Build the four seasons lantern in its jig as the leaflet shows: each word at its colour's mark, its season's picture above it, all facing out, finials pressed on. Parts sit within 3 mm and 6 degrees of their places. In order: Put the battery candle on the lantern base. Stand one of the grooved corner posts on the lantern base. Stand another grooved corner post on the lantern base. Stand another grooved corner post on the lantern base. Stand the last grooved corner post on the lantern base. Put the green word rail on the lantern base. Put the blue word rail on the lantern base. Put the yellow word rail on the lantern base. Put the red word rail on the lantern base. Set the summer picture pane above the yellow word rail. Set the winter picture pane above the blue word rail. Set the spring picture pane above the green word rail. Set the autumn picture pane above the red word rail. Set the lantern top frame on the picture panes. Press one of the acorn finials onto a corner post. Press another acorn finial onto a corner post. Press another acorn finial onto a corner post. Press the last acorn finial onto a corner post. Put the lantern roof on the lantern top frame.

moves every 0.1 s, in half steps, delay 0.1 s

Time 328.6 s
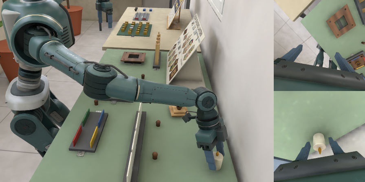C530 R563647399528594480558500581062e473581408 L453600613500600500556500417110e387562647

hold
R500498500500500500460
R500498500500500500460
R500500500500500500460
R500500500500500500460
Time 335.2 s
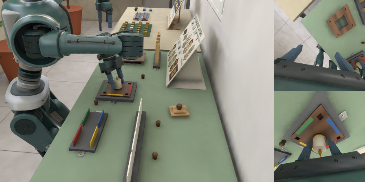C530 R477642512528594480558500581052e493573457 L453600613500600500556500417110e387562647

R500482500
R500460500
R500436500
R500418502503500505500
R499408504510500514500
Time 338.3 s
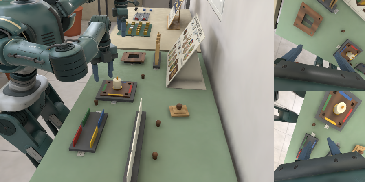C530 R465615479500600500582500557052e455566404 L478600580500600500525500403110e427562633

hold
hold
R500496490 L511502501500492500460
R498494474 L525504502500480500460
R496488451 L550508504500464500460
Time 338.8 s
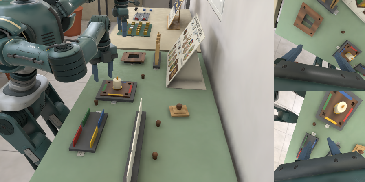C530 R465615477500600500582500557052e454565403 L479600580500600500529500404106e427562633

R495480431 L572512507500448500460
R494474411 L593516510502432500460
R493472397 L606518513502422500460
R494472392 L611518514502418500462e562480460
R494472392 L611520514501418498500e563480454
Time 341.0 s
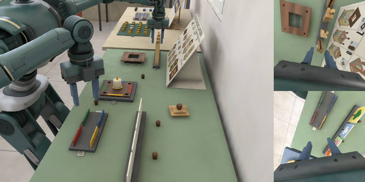C530 R461600413500600500582500557052e403568370 L526616585500600500600500490037e456559615

L502540500
L500526500500498500464
R500502500 L500514500
hold
L500500500
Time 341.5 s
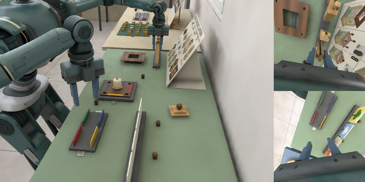C530 R461600413500600500582500557052e403568370 L526625585500600500600500491022e457562615

L498498500
L500488500
L498476499
L493460489500494500500
L486450477500484500500e496474499
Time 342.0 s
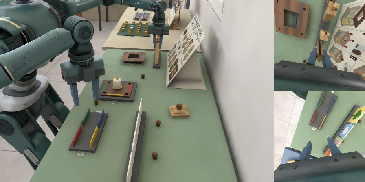C530 R461600413500600500582500557052e403568370 L526623585500600500600500491020e457562615

L474462455500468500500e494474499
R500500500 L461484435500452500500
L451498419500440500500
L447498410500434500500
L443498405500430500500
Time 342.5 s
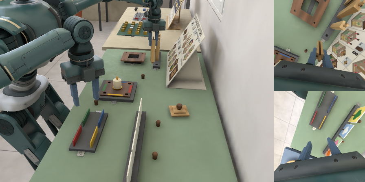C530 R461600413500600500582500557052e403568370 L518615571500600500597500525020e456557614

L442500405498428500500
L442502405498428500500e519480470
L443500405500428500500e523472461
L444498407500428500500e524472457
L444500409500430500500
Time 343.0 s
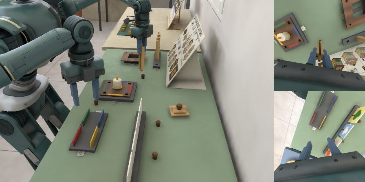C530 R461600413500600500582500557052e404568370 L503615546500600501561499579020e460552608

L451500417498436500500
L458502430498446500500
L470510452500462500500
L482518469500478500500
L492520485498490500500
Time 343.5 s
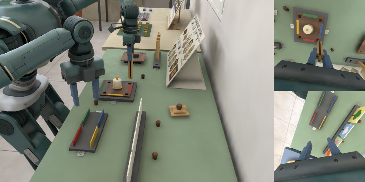C530 R461600413500600500582500557052e403568370 L490616526500600501514499599020e466547596

L497514497
L500508502
L502504501
L502502500
L500502500
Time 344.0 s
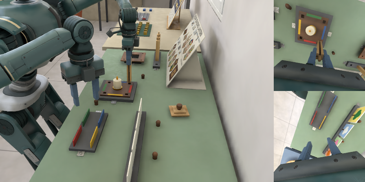C530 R461600413500600500582500557052e403568370 L490619524500600500510500600020e467548595

hold
hold
hold
L500506500
L500510500
L500514500
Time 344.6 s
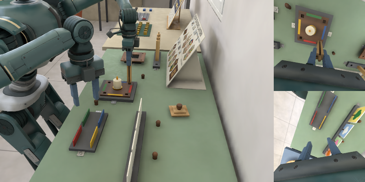C530 R461600413500600500582500557052e403568370 L490621524500600500510500600020e468549595

L500514500
L500514500
L500510500
L500506500
hold
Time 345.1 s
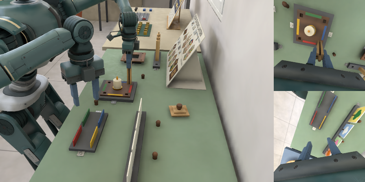C530 R461600413500600500582500557052e403568370 L490623524500600500510500600020e468550594

hold
L500504500500500500514
hold
hold
hold
L500494500
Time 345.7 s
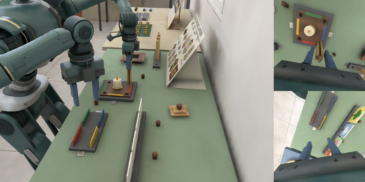C530 R461600413500600500582500557052e403568370 L490624524500600500510500600034e468550594

L500484500
L500464500e492478500
L500442500
L503430503500502500500
L507428513500506502500
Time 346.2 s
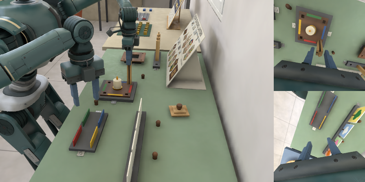C530 R461600413500600500582500557052e403568370 L489617524500600500510500600034e467546595

L515446529500516502503
L527474551500530500500
L537496573500544500500
L544506588500554500500
L548510595500558500500e473526550
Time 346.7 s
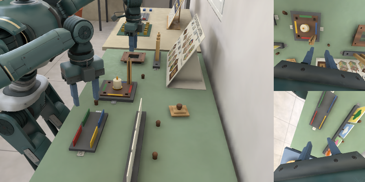C530 R461600413500600500582500557052e403568370 L495605534500600500531500595037e462546603

L549510597500560500500e472520544
L549510597502560500500
L551508597502560500500
L551508597500560500500
L551508597500560500500
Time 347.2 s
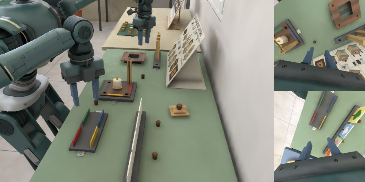C530 R461600413500600500582500557052e403568370 L507608558500600500572500570037e455553614

L549508597500560500500
L549508597500560498500
L548508593500558498500
L546508585502554500500
L538508569502544500500
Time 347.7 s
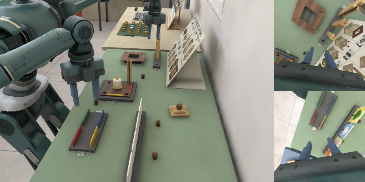C530 R461600413500600500582500557052e403568370 L521610587500600499599500517037e452558618

L526510547502532500500e505502495
L513512528502520500500e501500498
L507512513e501500498
L503512503500502500500
L502506500
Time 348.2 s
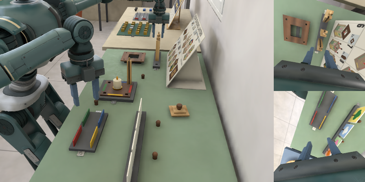C530 R461600413500600500582500557052e403568370 L527613599500600500600500491037e454559617

L500502500
hold
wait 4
L500510500
L500522500
L500538500
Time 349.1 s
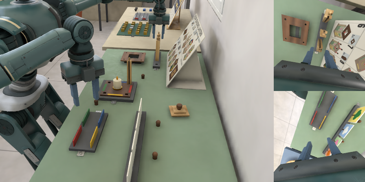C530 R461600413500600500582500557052e403568370 L528614598500600500600500491037e454560617

L500548500
L500542500
L500530500500500500463
hold
L500504500
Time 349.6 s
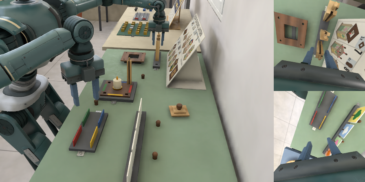C530 R461600413500600500582500557052e403568370 L528624598500600500600500491034e454563617

hold
hold
hold
L500498500
L500488500
L500478498
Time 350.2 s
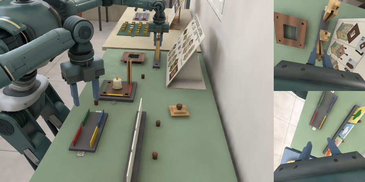C530 R461600413500600500582500557052e403568370 L528625598500600500600500491020e454563617

L491470490500506500500
L482468478500514500500
L466478461500524500500
L451490444500534500500
L437496429498544500500
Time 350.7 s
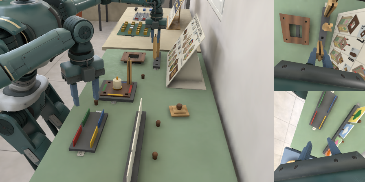C530 R461600413500600500582500557052e403568370 L522618592500600500598500478020e452561619

L431496420498550500500e479492515
L428496417499552502500
L426496415500552502500
L426498415500552500500
L426496415498554500500
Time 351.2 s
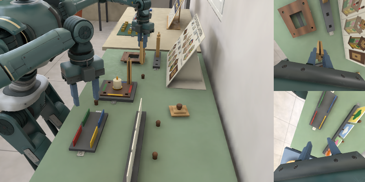C530 R461600413500600500582500557052e403568370 L503617571501600501577500436020e448560622

L427494415499554502500
L427496415499552502500e521484478
L427496415499552502500
L426496417500552500500
L426496417500552500500
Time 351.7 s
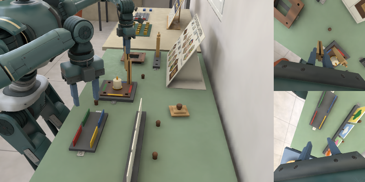C530 R461600413500600500582500557052e404569370 L484616548500600500538500407020e452557618

L428496419499550502500
L436496425499546502500e540480447
L447500437500540500500
L462508456500528500500
L475516473498518500500
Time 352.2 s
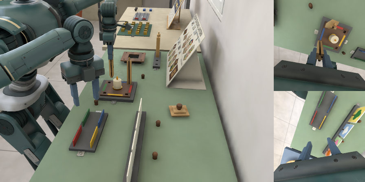C530 R461600413500600500582500557052e404568370 L467615528500600501496501400020e463553605

L489518488
L497514497
L500510500
hold
hold
